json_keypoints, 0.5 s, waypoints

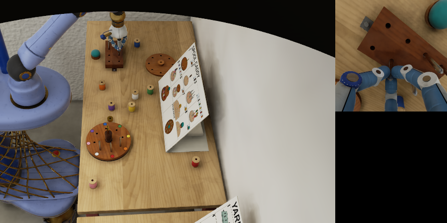R 442 354 84, 0 0 -100, -14 99 0, 4, tips 0 -10 146, 8 4 146, -8 5 146. Base. Camera 482 -1202 1512, 10 62 -78, 100 -7 7
{"arm": {"points": [441.5, 353.9, 204.3, 443.5, 342.6, 84.2, 440.2, 366.0, 84.3], "thumb": [0.0, -10.4, 146.2], "index": [8.2, 4.3, 146.4], "middle": [-8.5, 5.0, 146.1]}, "base": [0.0, 0.0, 0.000]}

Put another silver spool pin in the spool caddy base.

{"arm": {"points": [439.7, 324.4, 244.3, 441.4, 314.5, 124.3, 438.3, 334.3, 124.3], "thumb": [0.0, -0.1, 140.5], "index": [-5.3, -3.4, 137.2], "middle": [3.9, -2.7, 137.9]}, "base": [0.3, 0.0, 0.001]}
